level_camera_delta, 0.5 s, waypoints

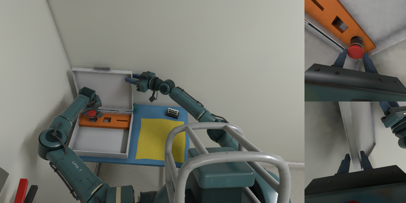R -91 767 766, -86 20 47, -49 -11 -86, 32. L -300 934 674, -15 95 26, -86 0 -51, 48. Base. Camera 1034, 2 78 63, 100 -3 0

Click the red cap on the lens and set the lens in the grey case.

R500500500 L500507500500500500490 B500500500
